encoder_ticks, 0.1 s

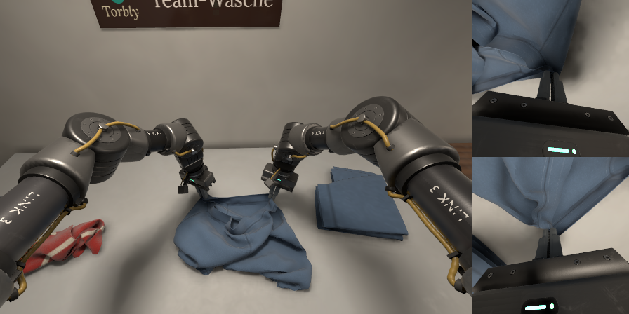R joints 92 1 -146 57 -31 32 -173, 644 -133 58, -1 13 -99, 41 90 11, 2. L joints 86 3 -126 51 -50 22 118, 648 116 58, 2 -14 -99, 49 86 -11, 5. Torso joints 803. Base. Head 0 42. Camera 134 0 705, 74 0 -67, 0 -100 0
3093,2063,383,2696,1693,2412,77,2,3027,2085,611,2626,1475,2303,3385,5,803,0,0,2048,2048,2527

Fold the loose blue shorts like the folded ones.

3087,2063,384,2694,1688,2404,90,0,3020,2074,599,2609,1473,2307,3377,0,803,0,0,2048,2048,2527
